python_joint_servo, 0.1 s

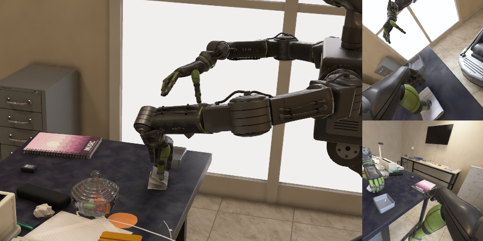R joints 74 57 -74 103 -87 35 -159, 531 -119 138, 0 55 -83, 88 40 27, 96, tips 15 -12 123, 21 106 124, 4 106 125, -13 107 122, -28 104 102. L joints 93 53 -110 79 138 -60 -81, 497 240 32, -1 -7 -100, -2 100 -7, 47, tips 15 -16 124, 21 -78 125, 4 -78 126, -13 -79 122, -27 -80 110. Torso joints 291. Camera 130 1742 756, 20 -92 -35, -97 -23 4
right.servo_j([1.283, 0.988, -1.296, 1.801, -1.523, 0.608, -2.771])
right.gripper.move(0.096)
right.move_thumb(0.015, -0.012, 0.123)
right.move_index(0.021, 0.106, 0.124)
right.move_middle(0.004, 0.106, 0.125)
right.move_ring(-0.013, 0.107, 0.122)
right.move_little(-0.028, 0.104, 0.102)
left.servo_j([1.629, 0.917, -1.923, 1.381, 2.406, -1.055, -1.408])
left.gripper.move(0.047)
left.move_thumb(0.015, -0.016, 0.124)
left.move_index(0.021, -0.078, 0.125)
left.move_middle(0.004, -0.078, 0.126)
left.move_ring(-0.013, -0.079, 0.122)
left.move_little(-0.027, -0.080, 0.110)
torso.move(0.291)

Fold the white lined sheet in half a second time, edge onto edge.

left.servo_j([1.688, 0.871, -1.987, 1.402, 2.309, -1.030, -1.235])
left.move_thumb(0.015, -0.015, 0.124)
left.move_index(0.021, -0.078, 0.126)
left.move_middle(0.004, -0.078, 0.125)
left.move_ring(-0.013, -0.078, 0.122)
